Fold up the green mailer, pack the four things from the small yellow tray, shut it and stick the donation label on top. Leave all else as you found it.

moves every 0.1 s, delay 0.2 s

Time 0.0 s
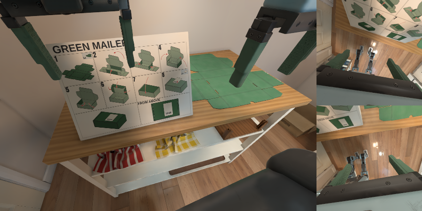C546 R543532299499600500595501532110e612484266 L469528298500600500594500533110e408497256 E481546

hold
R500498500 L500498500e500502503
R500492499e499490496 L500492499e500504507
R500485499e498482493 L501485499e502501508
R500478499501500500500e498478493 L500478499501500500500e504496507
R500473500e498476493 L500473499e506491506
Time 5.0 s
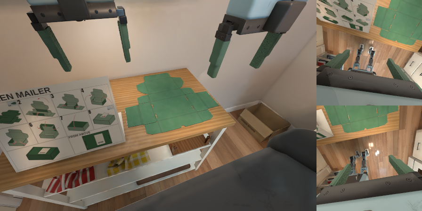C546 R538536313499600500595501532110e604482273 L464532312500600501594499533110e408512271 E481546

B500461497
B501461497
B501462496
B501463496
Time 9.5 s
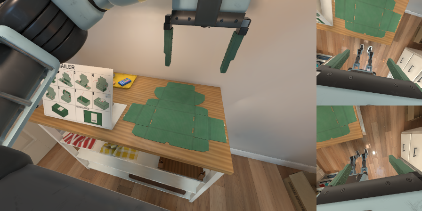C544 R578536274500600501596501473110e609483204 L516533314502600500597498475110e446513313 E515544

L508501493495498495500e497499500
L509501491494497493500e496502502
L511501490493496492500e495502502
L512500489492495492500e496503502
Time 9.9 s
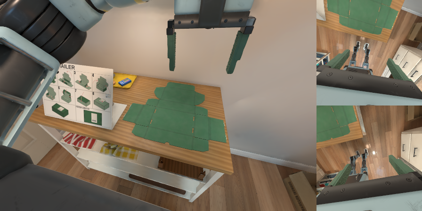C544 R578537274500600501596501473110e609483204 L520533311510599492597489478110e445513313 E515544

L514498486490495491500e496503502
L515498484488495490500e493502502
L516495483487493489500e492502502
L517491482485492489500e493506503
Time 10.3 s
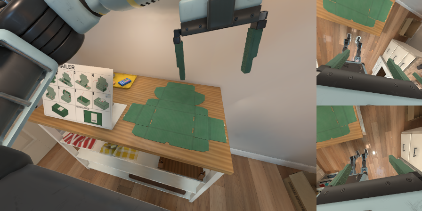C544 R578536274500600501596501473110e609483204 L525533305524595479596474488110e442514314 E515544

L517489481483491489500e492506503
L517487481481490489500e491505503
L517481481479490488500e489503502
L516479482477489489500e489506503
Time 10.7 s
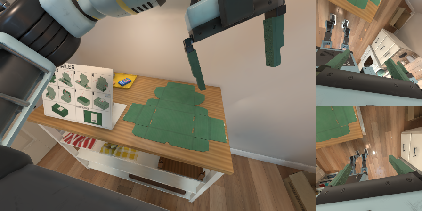C544 R578536274500600501596501473110e609483203 L533528296543582461590458510110e439516315 E515544

L515474484475488490500e489507503
L515473488472487491500e490510504
L514467491471486491500e488505502
L512466496469486492500e488505502
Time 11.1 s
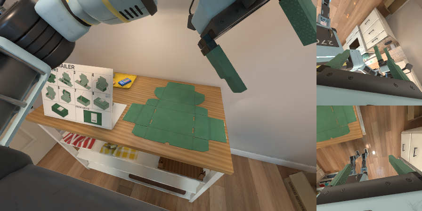C544 R578536273500600501596501473110e609483203 L540516289562555444578455543110e435518316 E515544

L510463501467486492500e487506502
L509464508465485494500e488510503
L507463515463485495500e487508502
L505465522462485495500e488508502
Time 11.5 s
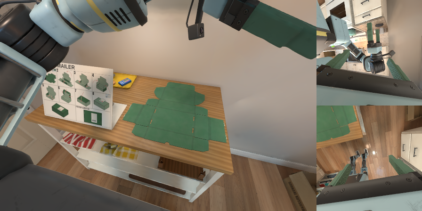C544 R578536274500600501596501473110e609483204 L545501289579519442561478576110e430521317 E515544

L503468529461485496500e489509502
L501473536459485497500e487508501
L498479541458486497500e487508501
L496487547458486498500
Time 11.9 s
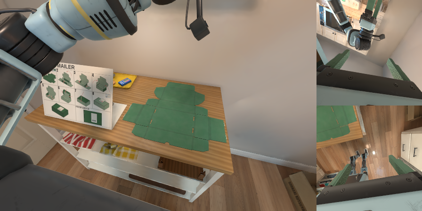C544 R578536274500600501596501473110e609483204 L546487302591484461542527587110e424524317 E515544

L494495551458485499500
L490501552458485499500
L488512553457485499500
L485521553458484499500
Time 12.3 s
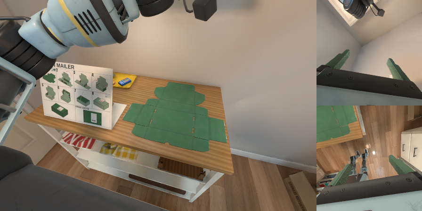C544 R578536273500600501596501473110e609483203 L543483323595468498527576559110e418527317 E515544

L482529551458483500500
L479537547459483501500
L477544542460483501500
L474550537461483501500
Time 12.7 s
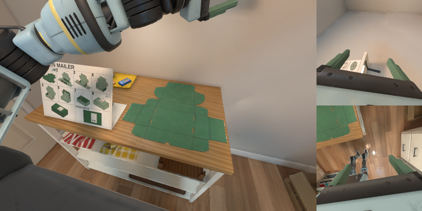C544 R578536273500600501596501473110e609483203 L536495346590481538518598506110e412530317 E515544

L471555530462482502500
L469559524461481503500
L467564517460480503500
L466568510459479502500e492505498
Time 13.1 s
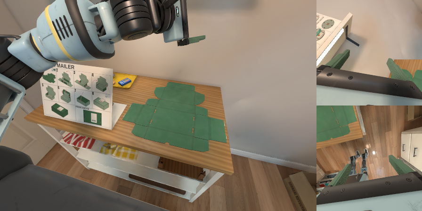C544 R578536273500600501596501473110e609483203 L523519359576515563521586454110e407533316 E515544

L465570503458477501500e493503498
L466566496460476501500e494502498
L468561490463476501500e496505499
L470553486466476502500e498505500
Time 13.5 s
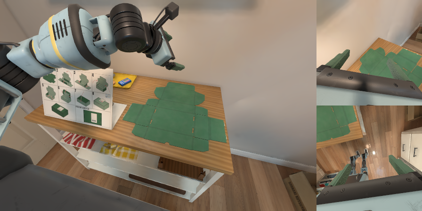C544 R578536274499600501596501473110e609483204 L508550362554557562542546422110e404536315 E515544

L472548484469477503500e498504500
L474540482473478503500e499504500
L475534480476479504500e499504500
L476531480478480505500e500504500
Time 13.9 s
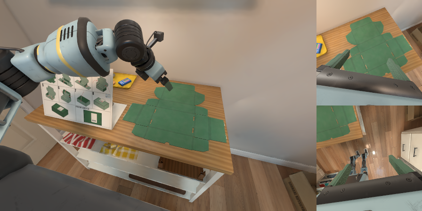C544 R578536274500600501596501473110e609483203 L496571355533584544569510428110e403538315 E515544

L478526480480482506500e500503500
L480521481483484506500e500503500
L481518482485485506500e499502500
L483514483487486506500e500502500
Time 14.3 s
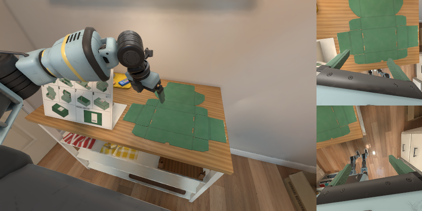C544 R578537274500600501596501473110e609483204 L486583346516596523586498449110e402540315 E515544

L486511484489488506500
L488508486490490505500
L490507489492492504500
L492505492494494504500
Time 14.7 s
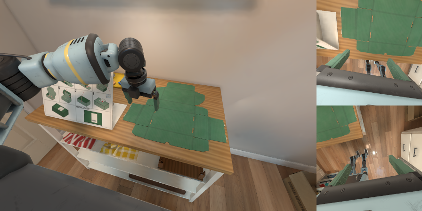C544 R578537274500600501596501473110e609483204 L479589339505600507594498467110e402542315 E515544

L494503493496496503500
L497502495497497502500
hold
hold
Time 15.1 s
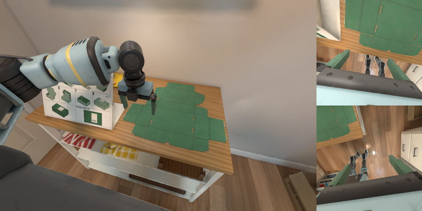C544 R578537274500600501596501473110e609483204 L477590336500600500597500474110e402542315 E515544

hold
hold
R502500499500501500500
R506500499501502501500
R511499498502504501500 L500500500
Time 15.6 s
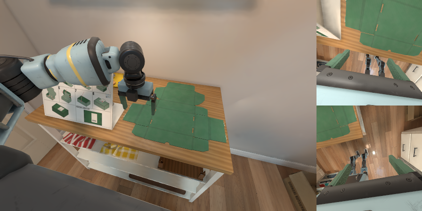C544 R578537274500600501596501473110e609483204 L477590336500600500597500474110e402542315 E515544

R515499496502506502500
R517500495503507502500
R521501494503508503500e509512482
R523502493503509504500e509514480
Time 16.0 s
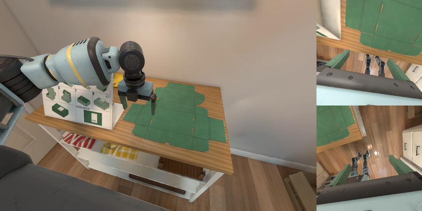C544 R584537272497600504594504465110e613487199 L477590336500600500597500474110e402542315 E515544

R525504492503510504500e513519480
R526507491503510505500e515523479
R526510491504511506500e515526479
R525513491503511507500e516530480
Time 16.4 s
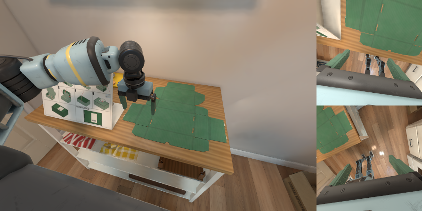C544 R595538268490599510587513452110e619495190 L476590336500600500597500474110e402542315 E515544

R523517492502510508500e517534483
R521521494502509509500e517538487
R516524496502508509500e516540490
R511527499501507509500e515542495
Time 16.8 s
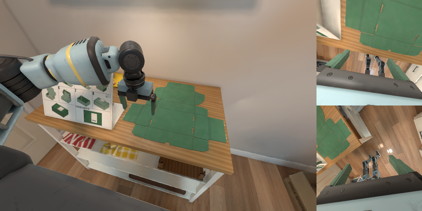C544 R605546265480597516576526441110e626510182 L476590336500600500597500474110e402542315 E515544

R505529503500505510500e515543502
R499531508500503510500e514544509
R493531512499501509500e512542515
R487532515498499508500e512543522
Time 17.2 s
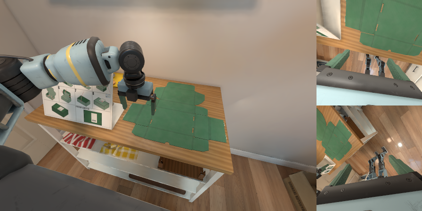C544 R607559267467592519567538436110e633530183 L477590336500600500597500474110e402542315 E515544

R481528519498498507500e510541528
R474525522498496505500e507535533
R469525523498494504500e504529537
R466519524498492502500e501524543
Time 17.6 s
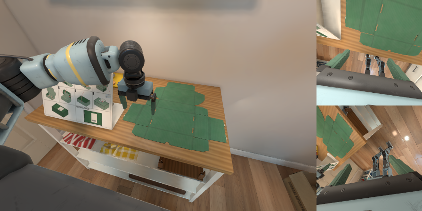C544 R599572275456589515565542437110e636547195 L476590336500600500597500474110e402542315 E515544

R464516522498491500500e498519545
R463514521498491497500e496512546
R462512520498490495500e494506547
R462509518499490494500e491501547
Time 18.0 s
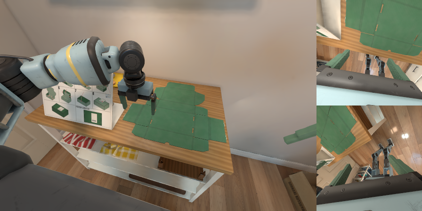C544 R583579285456589506573540444110e636556214 L476590336500600500597500474110e402542315 E515544

R465507516500491493500e490496542
R468506513500491492500e488491540
R470505511500491490500e487488538
R473504509501492490500e486486535
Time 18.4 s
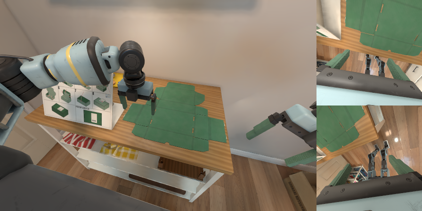C544 R567583292466594498585530456110e631554234 L476590336500600500597500474110e402542315 E515544

R477503508501493490500e486485531
R481503507502493490500e486484527
R485502505502494490500e486484523
R488502504502495491500e487485520
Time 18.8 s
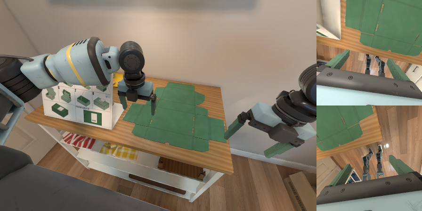C544 R557584296482598497593516467110e625547248 L476590336500600500597500474110e402542315 E515544

R490501504502496492500e488486517
R493501503502497493500e490488513
R495500502501498494500e491489510
R496501501501499496500e493493507
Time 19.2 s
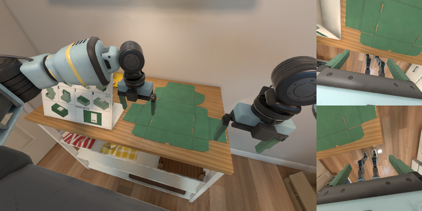C544 R553584297495600499596504473110e620541255 L476590336500600500597500474110e402542315 E515544

R498500502501499497500e496495504
hold
R500500500
hold
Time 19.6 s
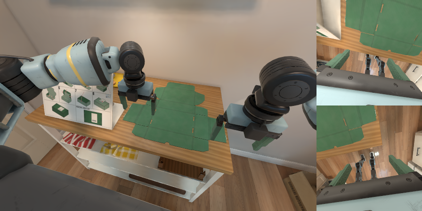C544 R552585298500600500597500474110e618539258 L477590336500600500597500474110e402542315 E515544

hold
R499502503500500500496
R493510517501500500500
R486518532501500500493
R483523541502500500500
R483524544502499500495
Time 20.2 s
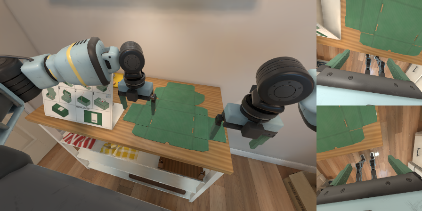C544 R550588303500600501597500474102e613542263 L476590336500600500597500474110e402542315 E515544

R483524543502499500500
R483525543503500499496
R483525544503500499500e468509522
R482525544503500500495e466509521
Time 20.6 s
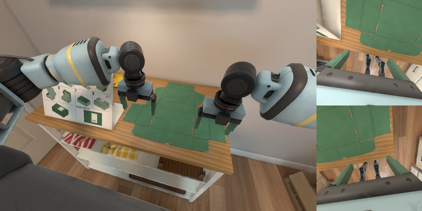C544 R542599322501600503597500475093e601547273 L476590336500600500597500474110e402542315 E515544

R482524544503500500500e464511519
R483524543503500500496e460512518
R483525543503500499500e456513516
R483525543503500499496e451513514
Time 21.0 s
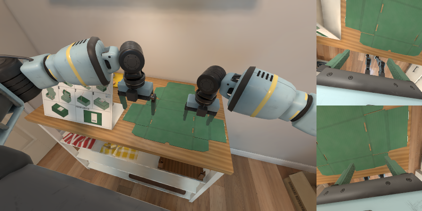C544 R534609341501600506597500475084e585552282 L476590336500600500597500474110e402542315 E515544

R485526537
R488524531502499500500
R491527521
R495529511502500500500
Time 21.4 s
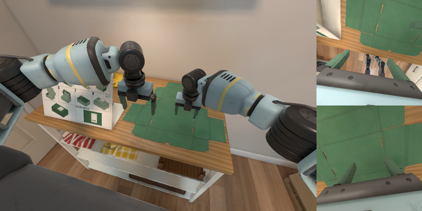C544 R528620358502600508597500475080e563558287 L476590336500600500597500474110e402542315 E515544

R499528505
R500523502
R500514501
hold
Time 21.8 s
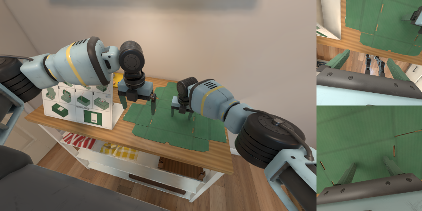C544 R526630362502600510597500476080e553563287 L476590336500600500597500474110e402542315 E515544

R500514500
hold
hold
R500513501
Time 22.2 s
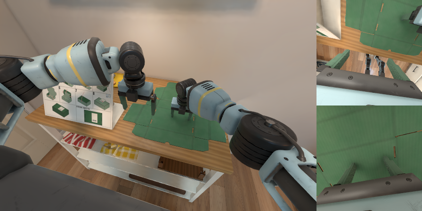C544 R526631363504599510597499476080e552563287 L477590336500600500597500474110e402542316 E515544

R500511501 L500500502500500500495
R503510496 L506505510500500499500
R507509487 L514513523
R512509478e549502495 L521520531500500499494e524506508
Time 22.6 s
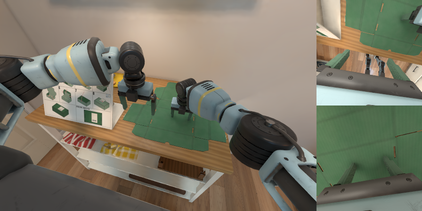C544 R526630363504599510597499476080e554563287 L477590336500600500597500474105e403543316 E515544

R517509471 L526523535500500498500
R519508467 L527525538500500498495
R518508466 L527526540
R518508467 L526525539500500498496
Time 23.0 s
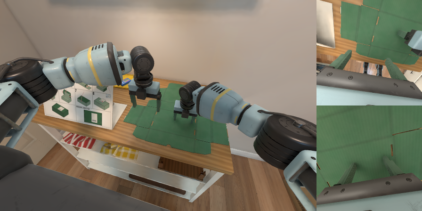C544 R531631354504599511597499477079e574562284 L486599350502600499597497474094e416547319 E515544

R517508469 L523522534
R514508473 L518517525
R508507483 L510509513501500499500
R504508492
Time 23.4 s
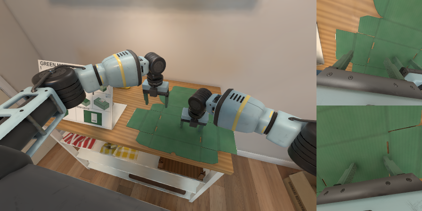C544 R537631341503599511597499477079e589562279 L496610365504600498597495475090e433552320 E515544

R502508496499501501500 L500500502
hold
hold
hold
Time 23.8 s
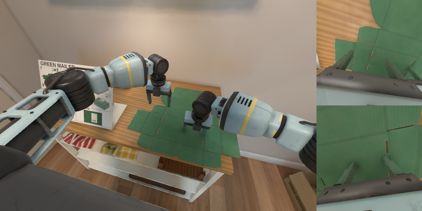C544 R539631339504599511597499477080e590562278 L498611367505600498597495475090e434553320 E515544

hold
L501500501
hold
hold
R500510498 L500512512500501500500
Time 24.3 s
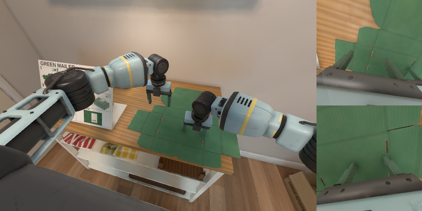C544 R539631339503599511597499477079e590562278 L498611367505600499597495475090e434553320 E515544

R500513499 L499524524500503500500
R500513499 L499529523
L500529517500502500500
R500513499 L500529510
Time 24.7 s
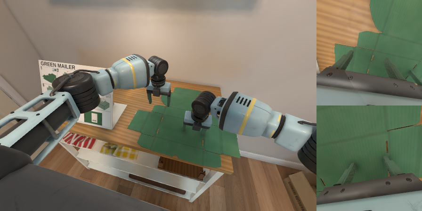C544 R538631340504599511597499477080e589562279 L498618374505600498596495472090e442557320 E515544

L501527504
L500521502
L501515502
L501509502
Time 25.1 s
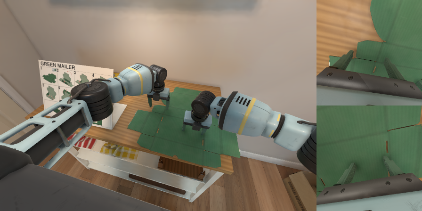C544 R538631340504599510597499477080e589562279 L498629377505600498596494471090e448562318 E515544

hold
hold
R500514499 L504502501
R500515499 L508502501
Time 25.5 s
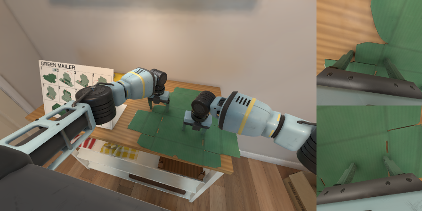C544 R538631340504599510597499476080e589562279 L498632377505600498596495471090e449563318 E515544

L509502500
L508502500
L506501500
L506500500
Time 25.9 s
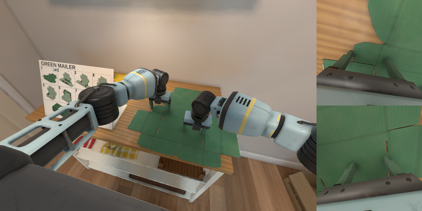C544 R539631340504599510597499476080e589562279 L499632377504600499596496471091e452563317 E515544

L506498500
L506496500
L506493500
L507490499e496491503
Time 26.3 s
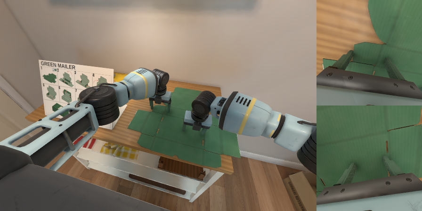C544 R539631340504599510597499476080e589562279 L500632377504600499596496471091e452563317 E515544

L509487499
L510486498
L513486497
L514486497
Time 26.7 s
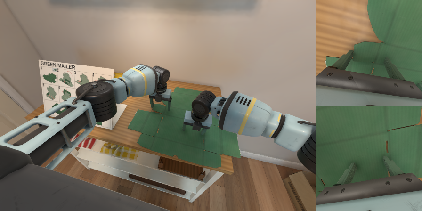C544 R539631340504599510597499476080e589562279 L501627377504600499596496471091e451559318 E515544

L515489497
L514494497
L514496497
L511496498499500498460
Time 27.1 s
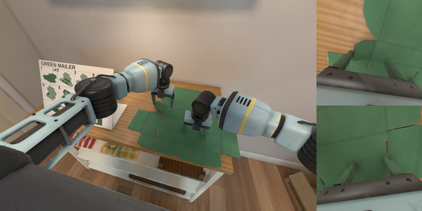C544 R539631340504599510597499476080e589562279 L504620376503600499596497471091e453556318 E515544

L491496503500500500460
L470499509500500502460
L456503514500500502460
R500515499 L456506514500500501460
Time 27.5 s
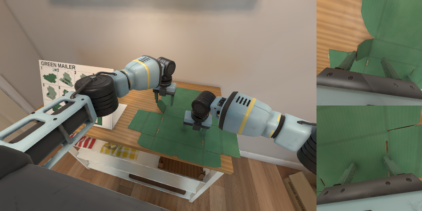C544 R538631340504599511597499476080e589562279 L501617376502600500596498471059e448555319 E515544

L463513511500500500463
L473519510e484505500
L487526506
L500530502
